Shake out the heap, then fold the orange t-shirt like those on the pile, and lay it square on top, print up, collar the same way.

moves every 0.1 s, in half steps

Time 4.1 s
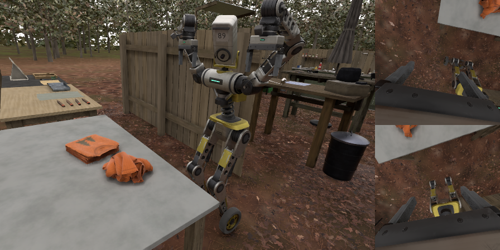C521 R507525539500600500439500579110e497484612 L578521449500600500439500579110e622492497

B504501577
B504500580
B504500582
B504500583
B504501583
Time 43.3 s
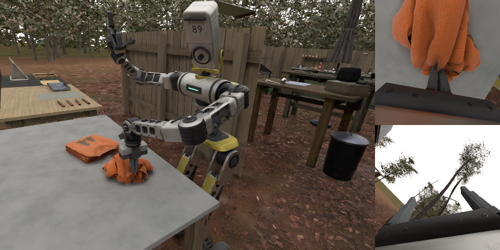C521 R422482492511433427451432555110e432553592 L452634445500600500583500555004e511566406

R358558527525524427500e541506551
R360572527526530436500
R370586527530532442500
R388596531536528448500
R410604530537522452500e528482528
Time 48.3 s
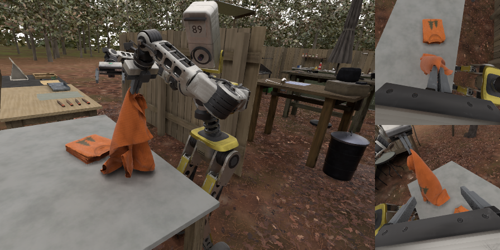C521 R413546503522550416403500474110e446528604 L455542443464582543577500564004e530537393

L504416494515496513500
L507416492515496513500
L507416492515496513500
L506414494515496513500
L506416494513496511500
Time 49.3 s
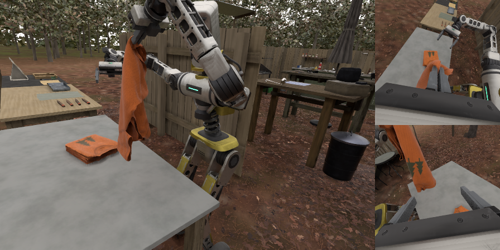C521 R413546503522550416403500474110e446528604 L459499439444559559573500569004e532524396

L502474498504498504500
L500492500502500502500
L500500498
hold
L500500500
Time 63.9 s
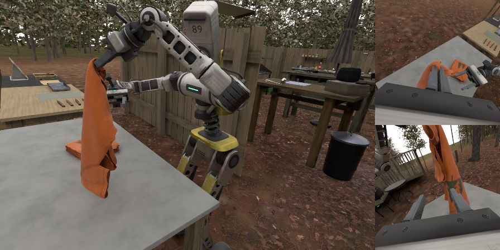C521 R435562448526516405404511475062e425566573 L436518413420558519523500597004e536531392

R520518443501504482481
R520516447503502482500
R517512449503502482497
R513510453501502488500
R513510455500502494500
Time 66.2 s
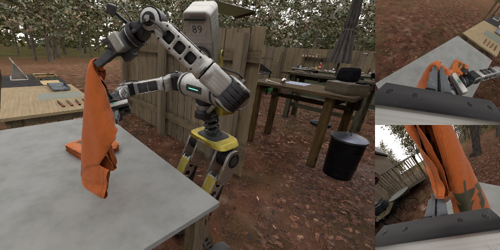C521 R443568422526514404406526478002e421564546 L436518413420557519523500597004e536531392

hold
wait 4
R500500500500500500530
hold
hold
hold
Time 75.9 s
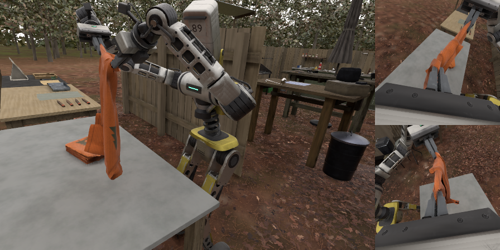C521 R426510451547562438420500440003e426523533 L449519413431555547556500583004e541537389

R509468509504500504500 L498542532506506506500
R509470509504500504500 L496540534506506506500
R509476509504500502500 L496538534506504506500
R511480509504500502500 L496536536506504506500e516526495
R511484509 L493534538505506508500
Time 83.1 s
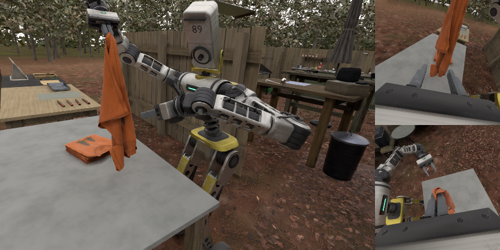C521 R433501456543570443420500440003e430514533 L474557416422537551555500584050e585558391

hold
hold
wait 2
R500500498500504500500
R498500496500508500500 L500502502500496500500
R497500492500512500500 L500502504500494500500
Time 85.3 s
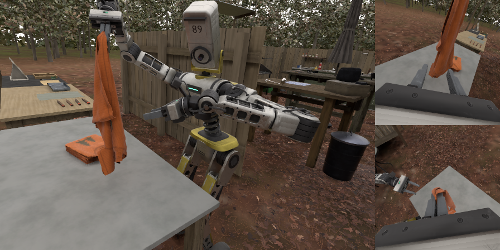C521 R429501447509571430401500487003e431512538 L473559420411534529531500595047e592553394

R497500490500518500500 L500502506500492502500
R495500490498518500500 L500502504500490502500
R495500490498518500500 L500502504502490500500
R495500492500518500500 L500502504502492500497
R497498492500516500500 L500502506500492502500
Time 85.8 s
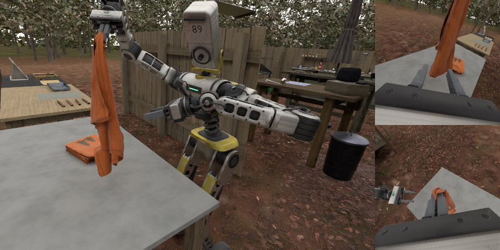C521 R428501444497570429400500504003e432510538 L473559421408533522523500597044e593553394

R497498492500516500500e510486501 L500502504500490502500
R495500492500518500500 L500502504500490500500
R495500492500518500500 L500502504500492500500
R497500490500518500500 L500502506500492502500
R497500490500516500500 L500504504502492502500
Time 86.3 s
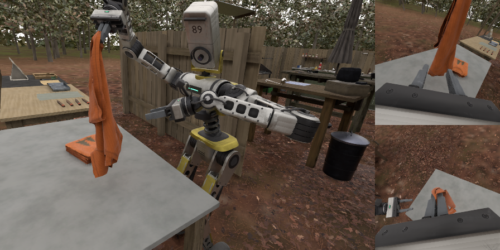C521 R427501442486570430402500520003e434507537 L473560423406532514515500599044e592554394

R496500494500514500500 L500502504502494502500
R496500496500510500500 L500500502500494500500
R498500498500506500500
hold
hold
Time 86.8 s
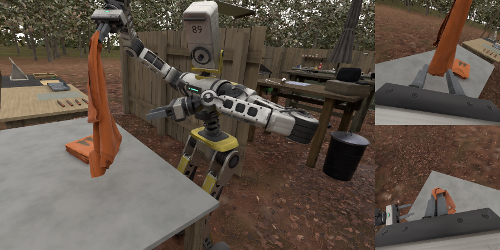C521 R426501441481571432404501528003e435506536 L473560423406531510511500599044e592554393

hold
hold
hold
hold
hold
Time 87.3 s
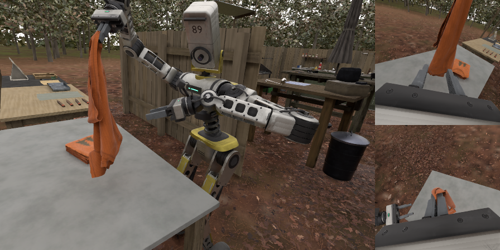C521 R426501441481571432404500528003e435506536 L473560423406531510511500599044e592554393

hold
hold
hold
hold
hold
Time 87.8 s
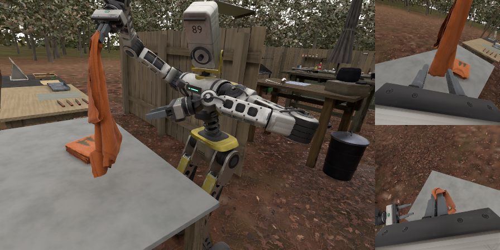C521 R426501441481571432404501528003e435506536 L473560423406531510511500599044e592554393

hold
hold
hold
hold
hold
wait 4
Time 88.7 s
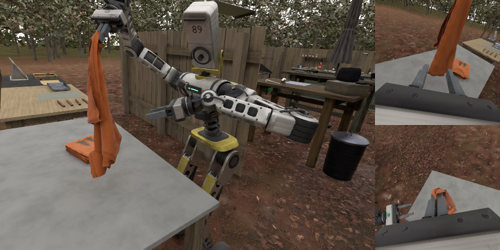C521 R426501441481571432404500528003e435506536 L473560423406531510511500599044e592554394

hold
hold
hold
hold
hold
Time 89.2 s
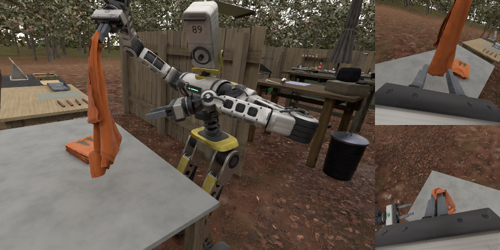C521 R426501441481571432404500528003e435506536 L473560423406531510511500599044e592554393

hold
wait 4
L489496489500506500500
L476492474500514500500
L462490461500522500500e471506488
L455488455500528500500
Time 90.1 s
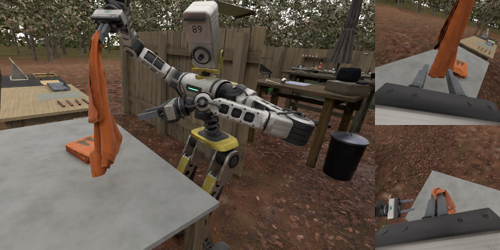C521 R427501441481571432404500528003e435506536 L467558417408531522523500597044e588555392

L451486459500532502500
L452490465500532502500
L454494469500530500500
L453498477500530500500
L447502490498528502500
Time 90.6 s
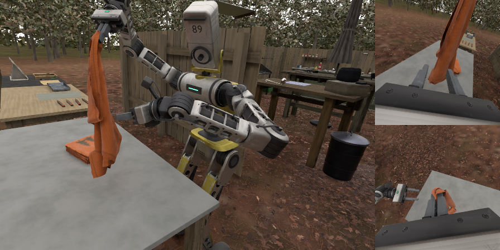C521 R426501441481571432404500528003e435506536 L454556408418531548550499587044e568564388

L435506506498526502500
L433510520500524500500
L436512528500522500500
L448512531500514500500
L458512529500506500500
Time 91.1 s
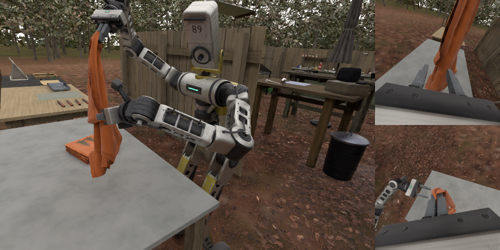C521 R426501441481571432404500528003e435506536 L437559414428531563566500575044e544568390

L464512528
L466512528e472498506
L466514528500500500500
L468514528
L470514528
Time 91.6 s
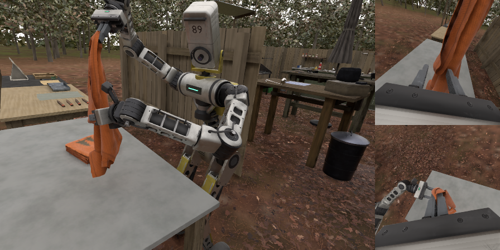C521 R426501441481571432404501528003e435506536 L428563422429531563566500575044e536569393

L474514526
L480512523
L485510517
hold
L498502502
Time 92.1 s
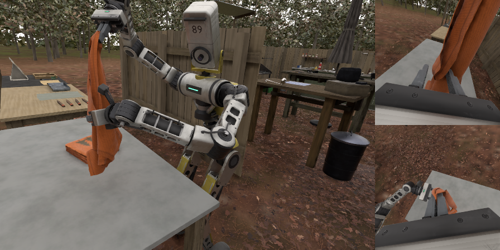C521 R426501441481571432404500528003e435506536 L424565426429531563566500575044e532571395

hold
hold
hold
hold
hold
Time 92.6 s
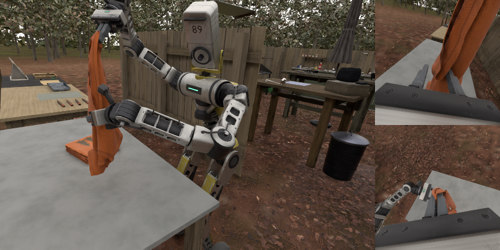C521 R426501441481571432404500528003e435506536 L424565426428531563566500575044e532571395

hold
hold
hold
hold
hold
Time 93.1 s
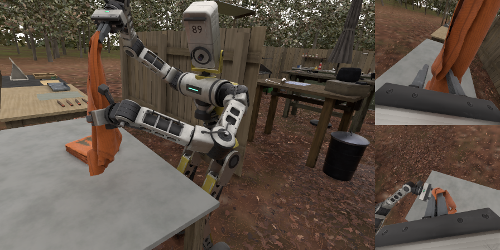C521 R426501441481571432404501528003e435506536 L424565426428531563566500575044e532571395

hold
L498500496500500500496
L495500492500500500488
L491500489
L491500489500500500493
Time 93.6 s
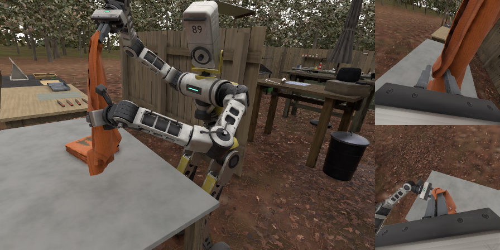C521 R426501441481571432404500528003e435506536 L423565425429531563566500575025e531570395

L491500491
L490500493
L488502499
L486504503500500500497
L488504505
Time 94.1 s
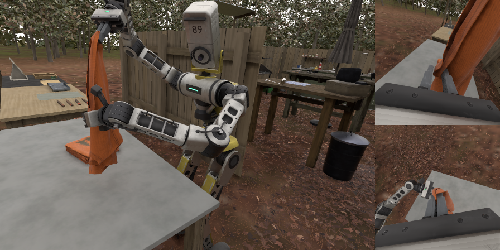C521 R426501441481571432404500528003e435506536 L419566424429531563566500575022e528570397

L492504505
hold
L500502502
hold
L500500500
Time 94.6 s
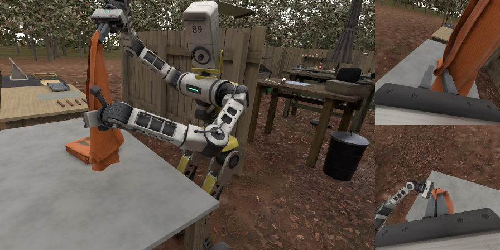C521 R426501441481571432404500528003e435506536 L419566425428531563566500575022e527570397

hold
hold
hold
hold
hold
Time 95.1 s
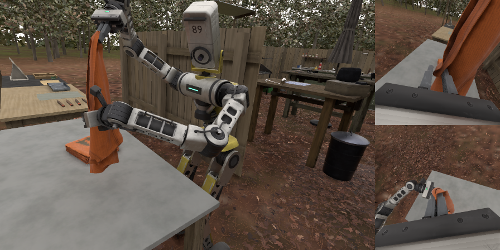C521 R426501441481571432404500528003e435506536 L419566425428531563566500575022e527570397

hold
hold
hold
hold
hold
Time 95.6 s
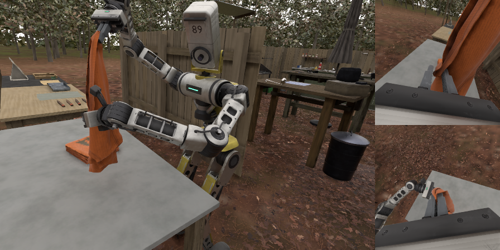C521 R426501441481571432404500528003e435506536 L419566425428531563566500575022e527570397

L494502496500508500504
L491502491500516500500
L489502489500518500500
L488502493500516500500
L485506507500510500500
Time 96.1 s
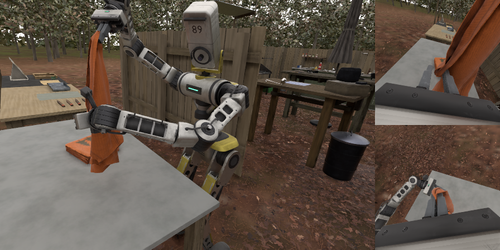C521 R426501441481571432404500528003e435506536 L416567423437530572575500566026e519568401

L483508519
L487506515
hold
hold
hold
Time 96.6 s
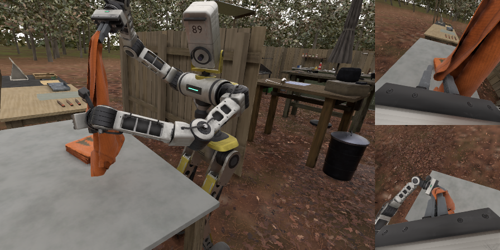C521 R426501441481571432404500528003e435506536 L414568425438531572576500566026e516568403

hold
hold
hold
hold
hold
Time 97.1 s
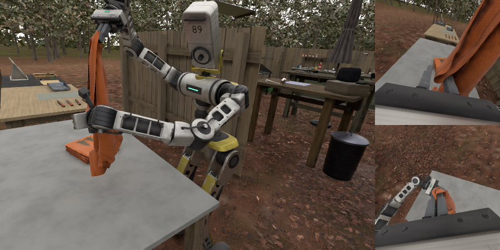C521 R426501441481571432404500528003e435506536 L414568425438531572576500566026e516568403

hold
hold
hold
hold
hold
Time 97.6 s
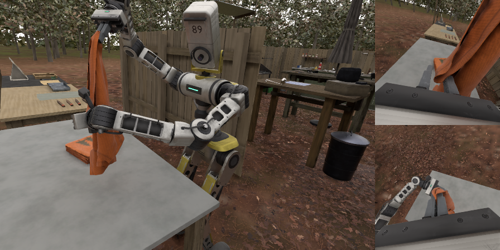C521 R426501441481571432404500528003e435506536 L414568425438531572576500566026e516568403

hold
hold
hold
hold
hold
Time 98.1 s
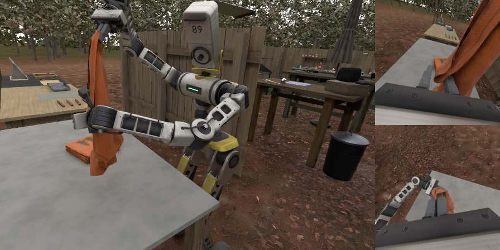C521 R426501441481571432404500528003e435506536 L414568425438531572576500566026e516568403

hold
hold
hold
hold
hold
hold
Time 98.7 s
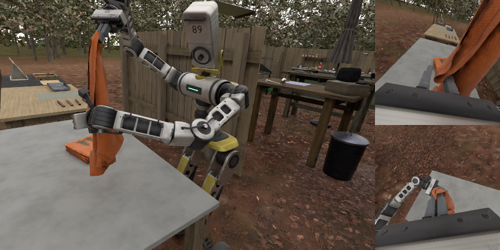C521 R426501441481571432404500528003e435506536 L414568425438531572576500566026e516568403

hold
hold
hold
hold
hold
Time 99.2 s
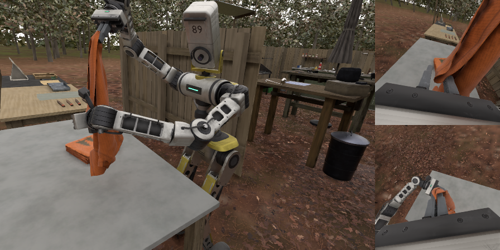C521 R426501441481571432404500528003e435506536 L414568425438531572576500566026e516568403

hold
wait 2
L500494502
L500488504
L500490504
hold
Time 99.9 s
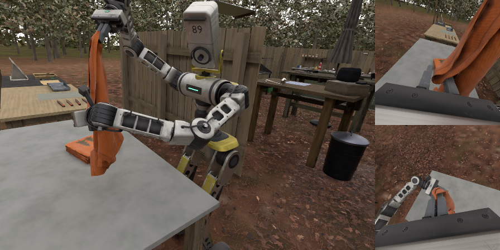C521 R426501441481571432404500528003e435506536 L414566426438531572576500566026e516567403

hold
L500500500500500500474
hold
hold
hold
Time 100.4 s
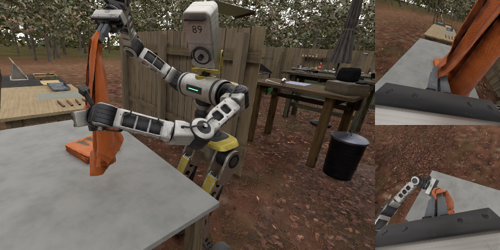C521 R426501441481571432404500528003e435506536 L414566426438531572575500566003e516567403

hold
hold
hold
hold
hold
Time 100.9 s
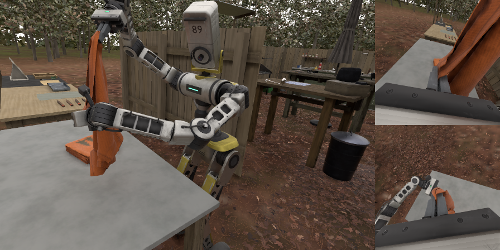C521 R426501441481571432404500528003e435506536 L414566426438531572575500566003e516567403

hold
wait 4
R500502502500496500500 L511500491498500498500e509492491
R498506506502492500500 L523496480494500496500e521486481
R495508510504486500500 L534492468492500495500
R495510512504482500500 L543490461492502493500
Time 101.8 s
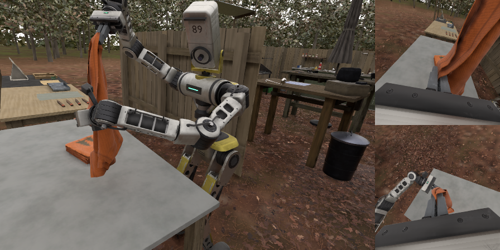C521 R426503442486572432402500520003e434507536 L419565421439535571575500566003e520565400

R495512514504480498500 L547486459493502491500
R495514512506480498500 L547482461491500491500
R495512512506480500500 L547480463490500493500
R497510510504480500500 L546478465490500493500
R499512510504480500500 L544478469491500491500
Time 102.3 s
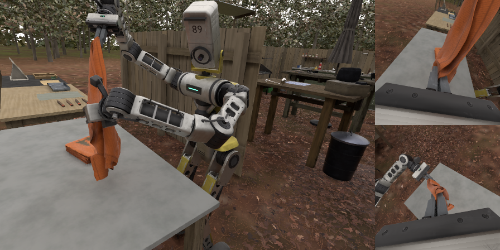C521 R425506445499575434400500501003e431511537 L432560411441546567575500566003e528561394

R499512508504480500500 L542478471491500491500
R499512508506480500500 L542476473491502491500e521466485
R500512506506482500500 L544472473489502489500e523464487
R501510508506482500500 L544468473487502489500
R501510508506480500500 L544466475487502489500
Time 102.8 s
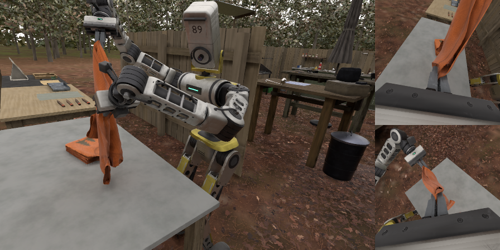C521 R425509447510578439401500483003e431513535 L444553403447558562576500565003e535553390

R502510506506480502500 L546462477487500489500
R502512506506482502500 L545460479487500489500
R504512506506482500500 L543456483487502489500
R504510506506480500500 L539454487487502489500
R504510506506480502500e505496492 L537454490487502489500
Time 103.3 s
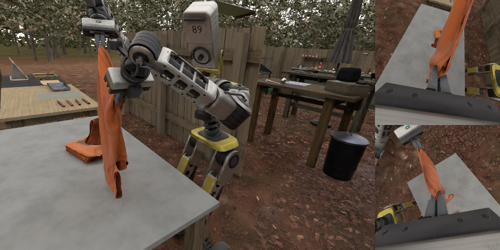C521 R425512449520582446406500465003e431514532 L456541399454570554577500564003e538543389

R504510506506482502500 L535454492487500489500
R504508506506482502500 L530452498487502489500
R504508504506480502500 L528452500487502487500
R504508504506480504500 L528452502487502487500
R506508504508480505500 L528448502485502489500e499444516
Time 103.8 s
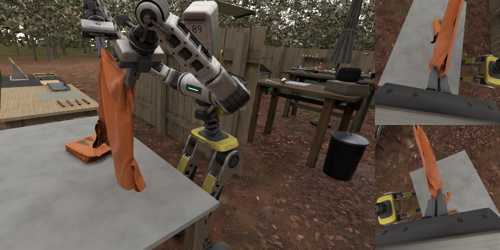C521 R426515450526585455414500449003e432513528 L464528398463581546578500563003e536531392

R506508504508480505500 L526446506485502489500e503432520
R506506504506480504500 L526446506487500489500e503432522
R504506502506484504500 L520456505489500491500e503444522
R504504502504490502500 L512468505490502493500e503454522
R504502500502494500500 L506484502e501472514
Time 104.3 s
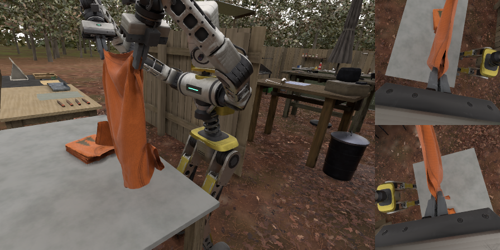C521 R428516451530588463422500437003e435512523 L469516399471588537578500562003e537516398

L502494502
hold
R500500500
hold
hold
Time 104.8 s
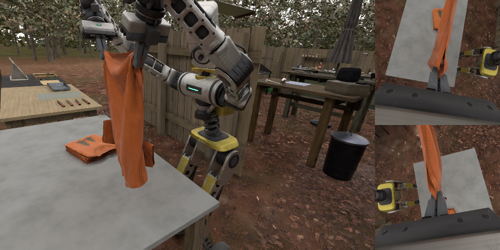C521 R428516451530588463422500437003e435512523 L469516400471588537578500562003e537514398

hold
hold
hold
hold
hold
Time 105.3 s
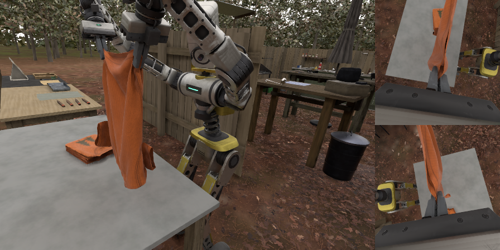C521 R428516451530588463422500437003e435512523 L469516400471588537578500562003e537514398

hold
hold
hold
hold
R496500500498500506500 L498500496496498504500
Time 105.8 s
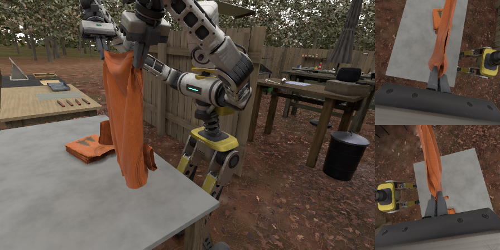C521 R428516451530588463422500437003e435512523 L469516399470588536578501562003e537514398

R492500497495502514500 L496500494489498507500
R490500495495502520500 L495500490481498511500
R488500493492502526500 L493500487477498513500
R484502493492504528500 L493500485475496514500
R484502495490504527500 L491500485475496514500
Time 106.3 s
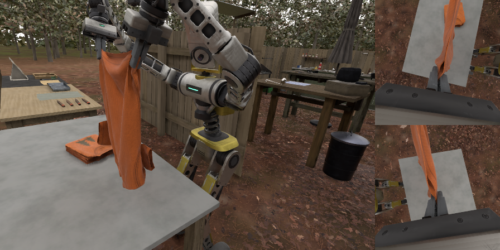C521 R424517450510590457423479440003e433512528 L467517396460590518575521563003e542515396

R486500495490504527500 L491500485475496514500
R486500495492504528500 L491500485475498514500
R484498493492502528500e496494524 L493500485475498514500
R484498493490502527500 L493498485475496516500
R486498495490504527500 L493498487475496516500
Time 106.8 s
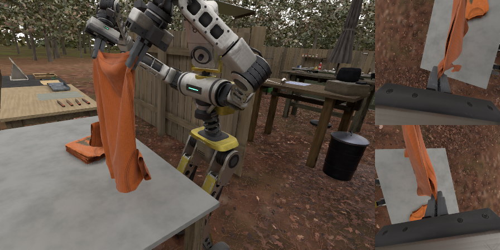C521 R420516448485585449430455445003e431511534 L465517392447585496569545557003e548516394

R486498495492504528500 L493498487477498515500
R488498495495502522500 L495498488481498511500
R492500495495502516500 L497498492487498509500
L496500496492498505500
hold
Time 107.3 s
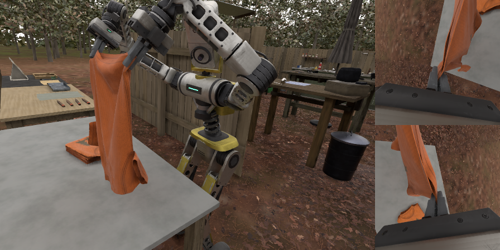C521 R418516447472579446436443449003e431512537 L464516390441579484564558551003e552518393

L500500500
R500500500
hold
hold
hold
